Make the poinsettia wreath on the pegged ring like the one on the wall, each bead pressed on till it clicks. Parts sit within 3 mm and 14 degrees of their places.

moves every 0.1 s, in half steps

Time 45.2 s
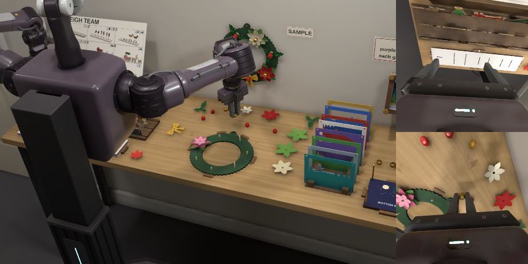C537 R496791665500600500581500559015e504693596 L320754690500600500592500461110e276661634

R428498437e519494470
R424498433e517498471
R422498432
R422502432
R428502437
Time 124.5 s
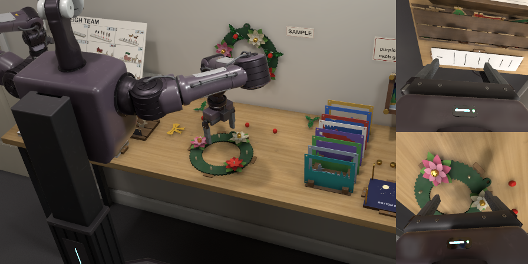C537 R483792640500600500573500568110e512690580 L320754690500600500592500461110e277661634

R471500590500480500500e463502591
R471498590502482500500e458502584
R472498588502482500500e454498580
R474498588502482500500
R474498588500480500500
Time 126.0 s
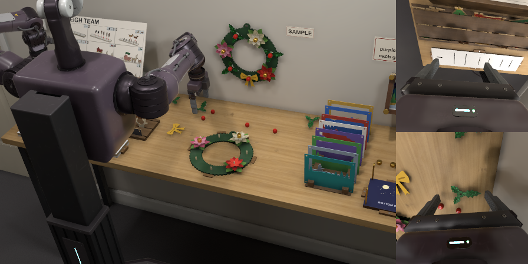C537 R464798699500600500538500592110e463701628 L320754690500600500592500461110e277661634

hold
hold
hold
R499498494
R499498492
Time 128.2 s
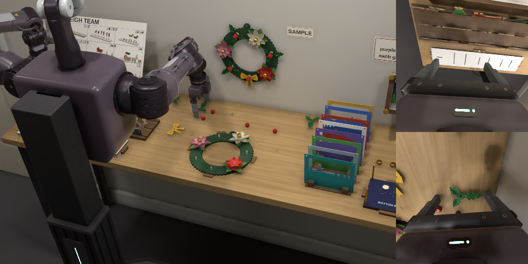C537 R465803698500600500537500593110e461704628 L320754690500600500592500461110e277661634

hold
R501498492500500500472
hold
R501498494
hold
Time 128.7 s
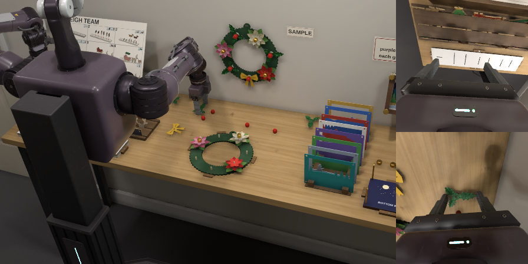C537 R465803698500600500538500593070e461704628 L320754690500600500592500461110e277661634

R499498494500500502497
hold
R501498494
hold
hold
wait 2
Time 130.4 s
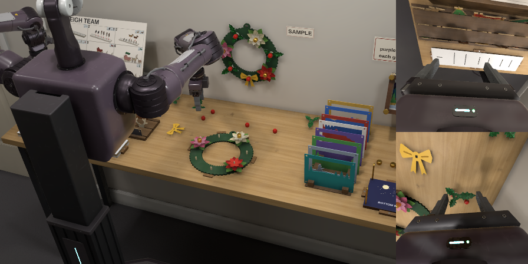C537 R464790686500600501507499600067e480692621 L320754690500600500592500461110e277661634

R488498388500418502500
R487502378498412500500
R488498376498410500500
R488500374498410500500
R488500374500410500500e539472445
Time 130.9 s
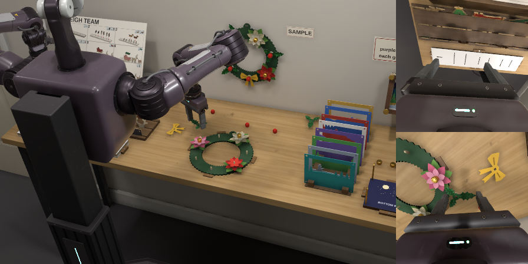C537 R461791653501600501430500572067e498684604 L320754690500600500592500461110e277661634

R488500374500410502500e540486439
R488500374498410502500e540506436
R489502378498412500500e541520432
R490504389500418500500e532518437
R491510403500428500500e523522448
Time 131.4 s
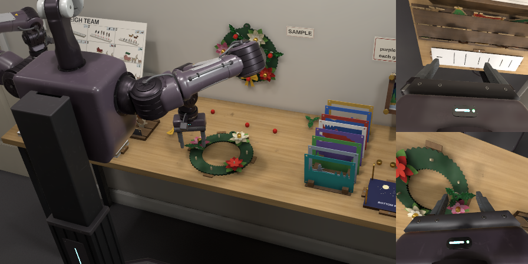C537 R458792621500600501400500498067e509685585 L320754690500600500592500461110e277661634

R493520425498446500500e518534458
R497526447498462500500e513538471
R498516474500480500500e507522487
R499504492e502506498
Re500502500
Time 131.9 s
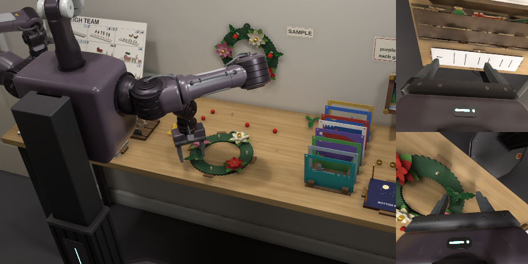C537 R457796612500600501403500475067e512691578 L320754690500600500592500461110e277661634

hold
hold
hold
hold
R502500500
R502502500
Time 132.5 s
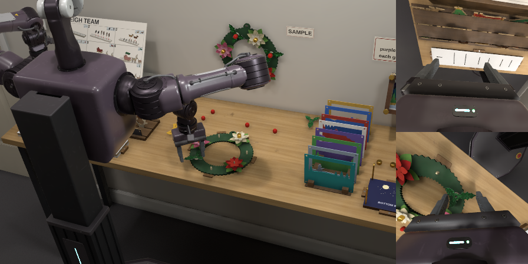C537 R457796612500600500403500475067e512691578 L320754690500600500592500461110e277661634

hold
hold
hold
R497500512
R496500524500498500500
R496504520
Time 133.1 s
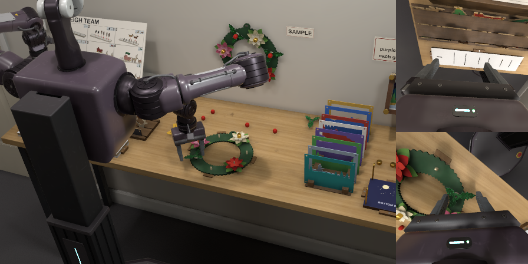C537 R456796615500600500403500474067e511691580 L320754690500600500592500461110e277661634

R499506510
R500506502
R500504498
R500506496
R500508498
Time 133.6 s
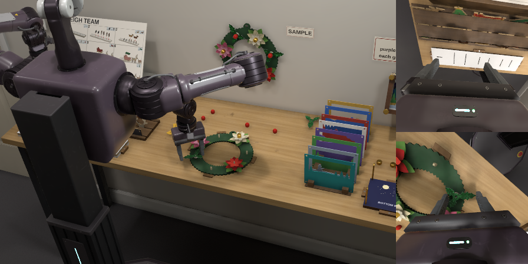C537 R456798616500600500403500474067e511692582 L320754690500600500592500461110e277661634

R500506498
R502506498
hold
R500502498
hold
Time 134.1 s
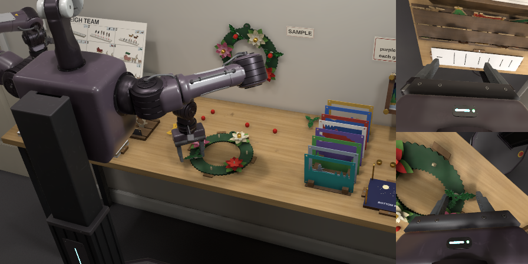C537 R456799617500600500403500474067e511693582 L320754690500600500592500461110e277661634

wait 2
R500498498
R500496498
R500494498
R500494498
hold
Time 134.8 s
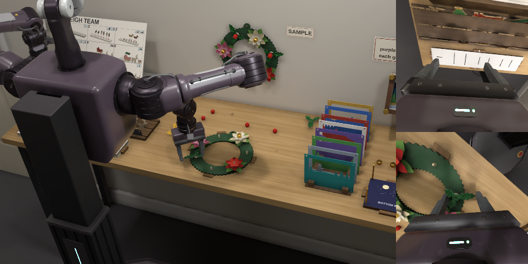C537 R456798617500600500403500474067e511693582 L320754690500600500592500461110e277661634

R502498498
R502498498
hold
hold
R500500498500502500500
R498502498500504500500
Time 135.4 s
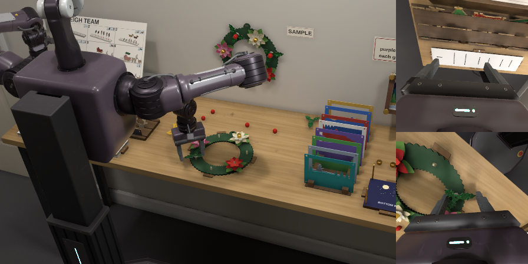C537 R456798617500600500403500475067e511693582 L320754690500600500592500461110e277661634

R498506498
R500508498
R502506498
R500506498
hold
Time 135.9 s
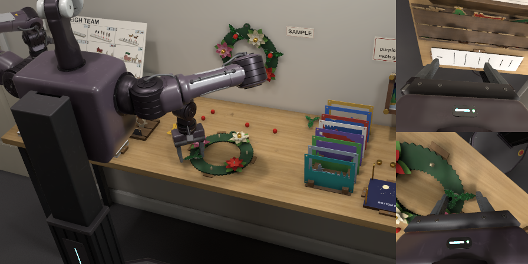C537 R456800617500600500403500476068e511694583 L320754690500600500592500461110e277661634

hold
hold
R502502498
R502506498
R500508498
R500506498500500500516
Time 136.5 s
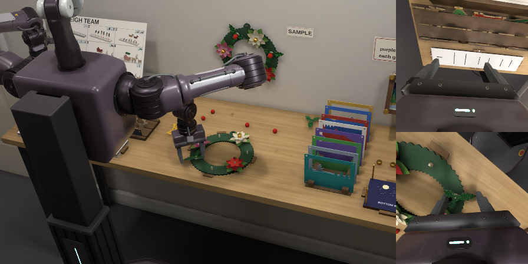C537 R456801617500600500403500476068e510694583 L320754690500600500592500461110e277661634

hold
hold
hold
R500500496
hold
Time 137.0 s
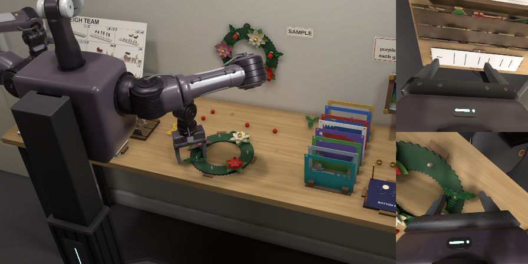C537 R456802617500600500403500476084e510695583 L320754690500600500592500461110e277661634

hold
hold
R500474498
R502450502500502500460
R504448516500510500460
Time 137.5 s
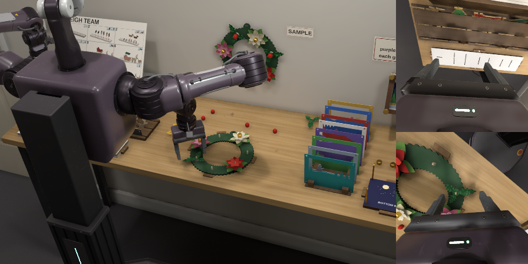C537 R456795618500600500403500477084e511692582 L320754690500600500592500461110e277661634

R507462537500520500460e492476517
R510478561500534500500
R513492580500544500460
R515498594500552500464
R517500600500556500500
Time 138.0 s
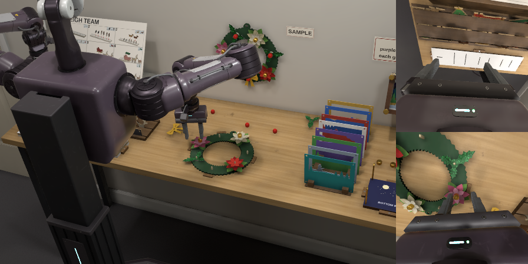C537 R460791639500600500401500516044e507689590 L320754690500600500592500461110e277661634

R516500602500556500500
R516500602502556500500
R516498604502556500500e456506560
R518498602502556500500
R517506594502552498500
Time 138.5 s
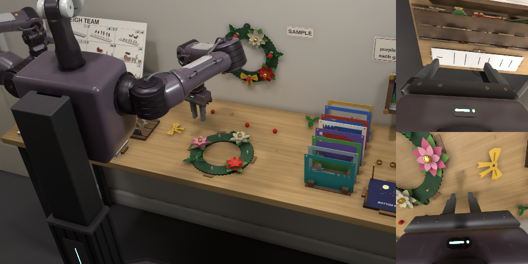C537 R464791667500600500424500565029e497692606 L320754690500600500592500461110e277661634

R515516578500546498500
R510526559502534500500
R508532541502522500500
R506522519502512500500
hold
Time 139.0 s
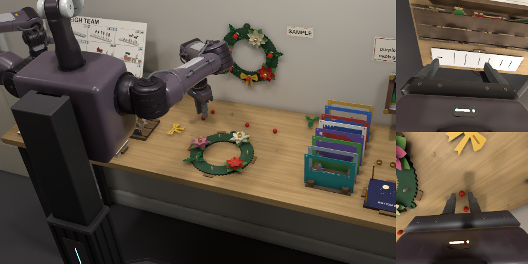C537 R466798680500600500442500581029e487698615 L320754690500600500592500461110e277661634

hold
hold
hold
hold
R502506498
R504514498
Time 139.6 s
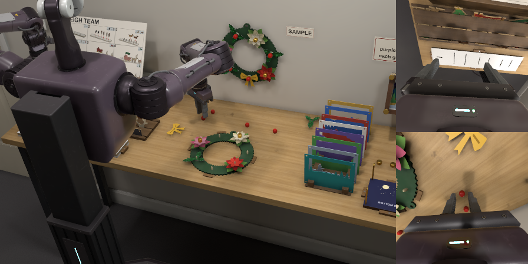C537 R466798680500600500441500581029e487699615 L320754690500600500592500461110e277661634

R502518496
R500516496500500500471
R500510496
R502506498
hold
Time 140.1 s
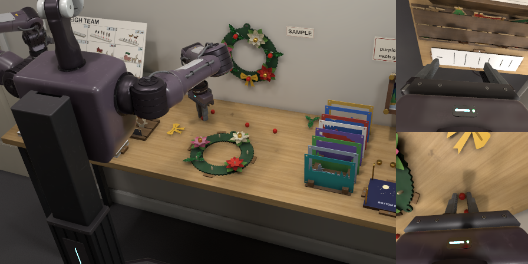C537 R466802680500600500442500581016e486701616 L320754690500600500592500461110e277661634

R500500496
hold
hold
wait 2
R500474496
R501448494500502500500
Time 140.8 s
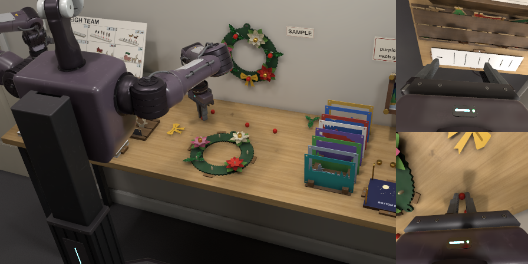C537 R466800680500600500441500581015e487700615 L320754690500600500592500461110e277661634

R500444480500514500500
R498458458500528500500
R496476435500544500500e540484462
R494492415500558500500e542482458
R491500403500568500500
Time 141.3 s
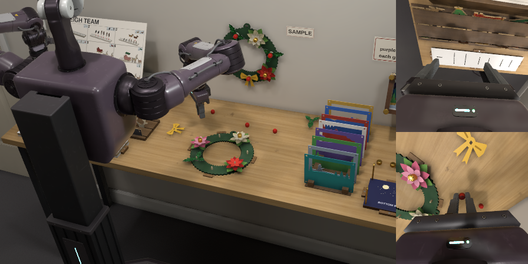C537 R465791667501600501470500596015e497694606 L320754690500600500592500461110e277661634

R490500397500574502500
R490502393498576502500
R490500393498576502500
R490500393500576500500
R492500395500576500500e528498436
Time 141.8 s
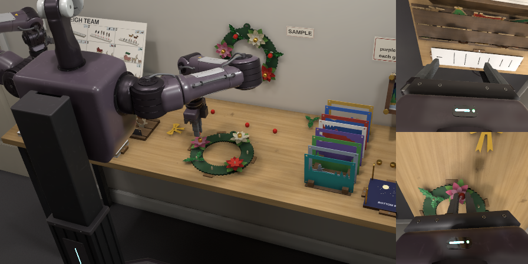C537 R462791638500600501540499592015e509698586 L320754690500600500592500461110e277661634

R493504403500570500500e521486448
R492512417498560502500e514496457
R494520435498546502500
R496524455500532500500
R498518476500516500500
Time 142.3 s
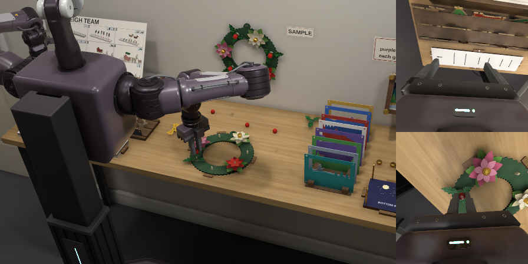C537 R460795618500600500580500560015e513698575 L320754690500600500592500461110e277661634

hold
hold
hold
hold
R498502500
R498506500
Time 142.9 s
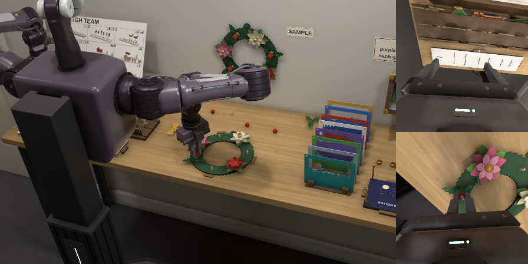C537 R460796617500600500581500559015e513699574 L320754690500600500592500461110e277661634

R498508498
R500508498
R500508498
R500508498
R500508498
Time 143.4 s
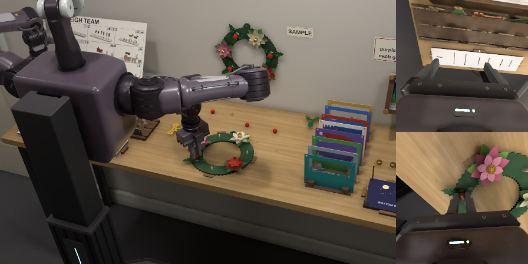C537 R460799618500600500581500559015e513700575 L320754690500600500592500461110e277661634

R500508498
R500512498
R500514498
hold
hold
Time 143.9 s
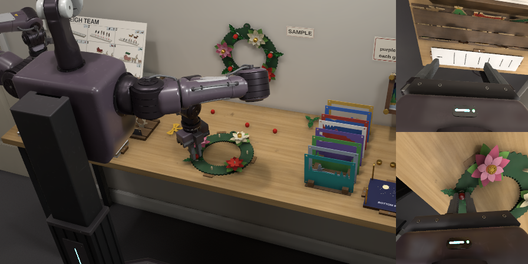C537 R460799618500600500581500559015e513700575 L320754690500600500592500461110e277661634

R500508498500500500512
R500504498
R500502498
hold
hold
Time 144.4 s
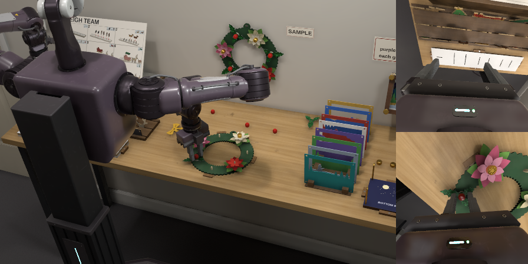C537 R460799618500600500581500559027e512701575 L320754690500600500592500461110e277661634

hold
hold
hold
hold
R500482498
R500464500500498500536
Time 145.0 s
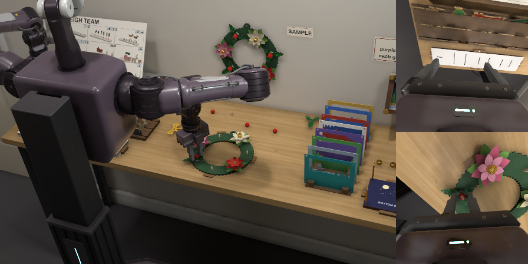C537 R460798618500600500581500559027e513700575 L320754690500600500592500461110e277661634

R495464510500486500500
R490472521500470500500
R484484539500450500500e488484547
R479496550500434500500
R474500560500422500500
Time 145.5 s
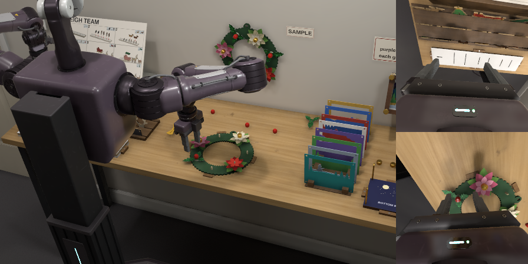C537 R457792626500600500554500584059e510696584 L320754690500600500592500461110e277661634

R474500564500416500500
R474498564500414500500
R472498564500416500500e464488563
R472498564502416500500e462484559
R474498564502414500500e458484558
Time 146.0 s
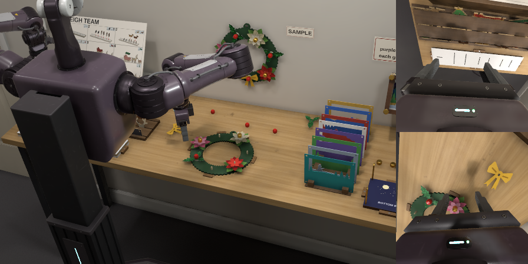C537 R449792644500600500477500597063e501694601 L320754690500600500592500461110e277661634

R476500564500414500500e457488556
R474500564500416500500e453484554
R476506558500422500500
R479514550502432500500
R484526537502448500500
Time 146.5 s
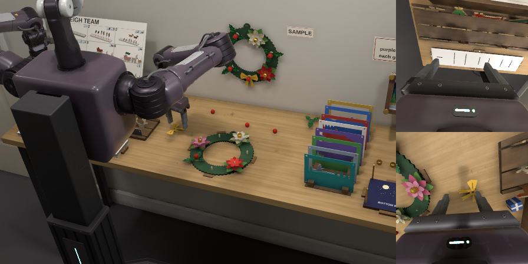C537 R442794661501600500417501555063e488691615 L320754690500600500592500461110e277661634

R490532525502464500500
R497522510500482500500
R500508500
R500500498502500502500
hold
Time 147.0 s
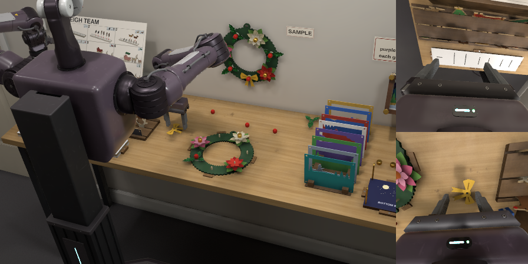C537 R440798665500600500408500540063e485693617 L320754690500600500592500461110e277661634

hold
R504506496
R504514496
R504518496
R502518496
